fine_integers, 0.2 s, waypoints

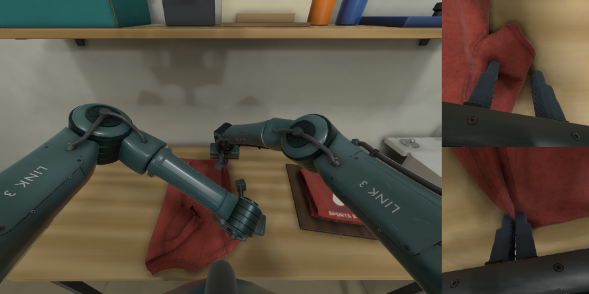R 653 -14 817, 35 0 -94, 3 100 1, 4. L 379 -64 818, 42 -10 -90, -25 -97 -1, 40. Base. Head 0 38. Camera 114 0 1320, 79 0 -61, 0 -100 0
65281,-1375,81726,427,27791,55,397,37906,-6423,81809,29932,-3772,6777,3980,0,0,0,17,6624

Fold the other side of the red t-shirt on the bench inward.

65185,-1487,81202,432,27867,17,620,38005,-6122,81409,29925,-3773,6777,2980,2,3,0,17,6622
